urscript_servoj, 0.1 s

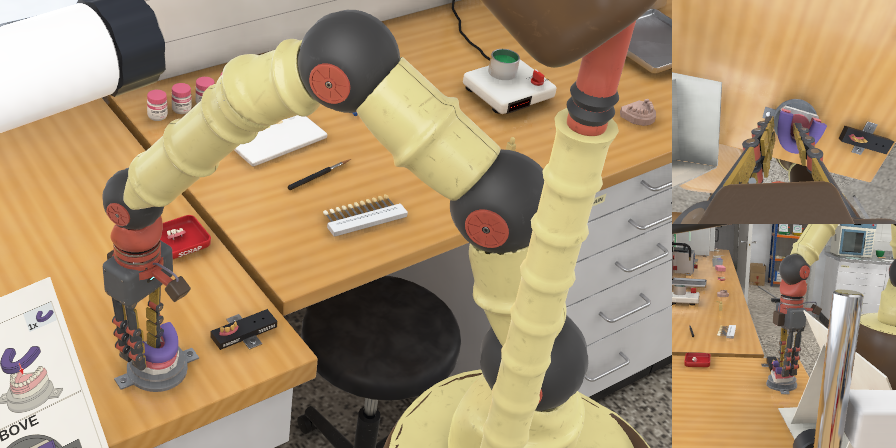R joints -14 20 28 94 0 38 13, 573 134 69, -1 0 -100, 1 -100 0, 31. Torso joints 281. Base. Camera -288 929 1288, 43 -64 -64, -79 -61 8
servoj([-0.2407, 0.3496, 0.4889, 1.6471, 0.0022, 0.6602, 0.2320])
rq_move(196)
set_torso([0.281])
set_base([0.000, 0.000, 0.0000])

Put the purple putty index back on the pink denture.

servoj([-0.2408, 0.3428, 0.4843, 1.6481, 0.0022, 0.6708, 0.2321])
set_base([0.000, 0.000, -0.0002])
